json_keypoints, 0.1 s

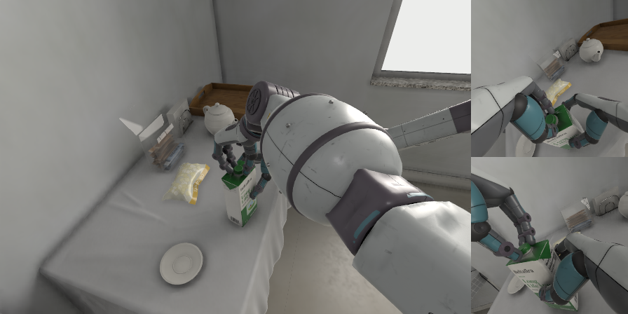R 832 109 862, 24 83 -50, 96 -27 1, 54, tips 22 20 153, 30 94 155, 6 94 155. L 836 123 964, 0 0 -100, -97 25 0, 23, tips 22 -32 153, 30 -76 155, 6 -74 154. Camera 642 578 1424, 30 -70 -65, -94 -33 -9
{"right": {"points": [802.7, 9.4, 921.8, 796.1, 119.4, 861.6, 866.9, 99.3, 862.2], "thumb": [21.9, 20.0, 153.3], "index": [30.0, 93.7, 154.7], "middle": [5.7, 94.2, 154.7]}, "left": {"points": [836.8, 123.1, 1083.9, 815.8, 127.9, 963.9, 857.1, 117.5, 963.8], "thumb": [21.5, -32.1, 153.3], "index": [29.9, -75.9, 155.0], "middle": [5.5, -74.4, 154.4]}}

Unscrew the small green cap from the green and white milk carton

{"right": {"points": [802.7, 9.2, 922.0, 803.2, 117.2, 861.9, 860.0, 101.0, 862.3], "thumb": [23.6, 47.8, 148.1], "index": [29.7, 76.4, 151.5], "middle": [6.0, 83.9, 152.3]}, "left": {"points": [836.6, 123.1, 1083.7, 816.5, 127.8, 963.8, 855.8, 117.9, 963.6], "thumb": [21.7, -32.3, 153.2], "index": [29.8, -76.5, 154.1], "middle": [5.5, -69.4, 154.4]}}
